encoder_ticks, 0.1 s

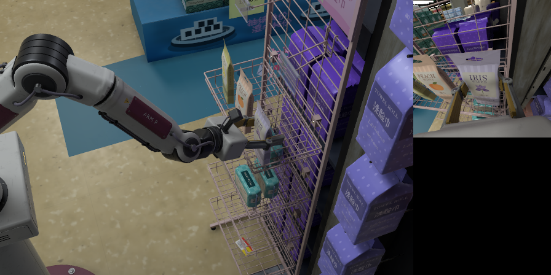R joints 19 42 100 -55 -37 34, 765 -113 327, 88 22 -42, 24 -97 0, 67. Camera 353 -882 1343, 20 61 -77, 94 -34 -3
2265,2529,3184,1421,1630,2431,67

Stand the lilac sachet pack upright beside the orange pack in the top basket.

2262,2532,3178,1422,1634,2433,67
